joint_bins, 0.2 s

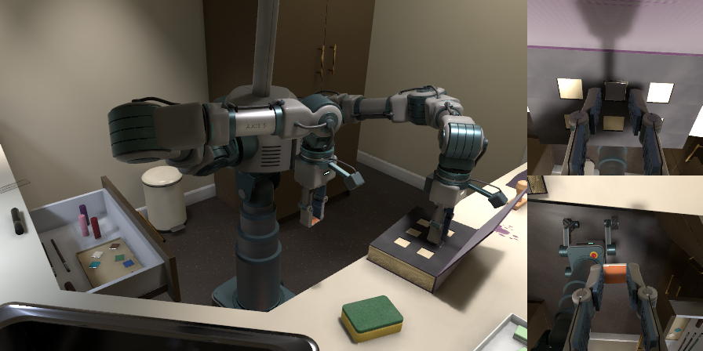R joints 143 50 -113 121 122 -88 64, 383 -204 290, -1 0 -100, 0 -100 0, 25. L joints 111 13 -93 73 103 -94 61, 566 20 230, 0 0 -100, 2 -100 0, 31. Torso joints 264. Base. Camera 812 -763 743, -64 62 -46, 70 72 0

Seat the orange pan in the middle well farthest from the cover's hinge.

124 119 130 123 128 132 131 41 136 137 134 138 134 118 132 157 128 128 128 128
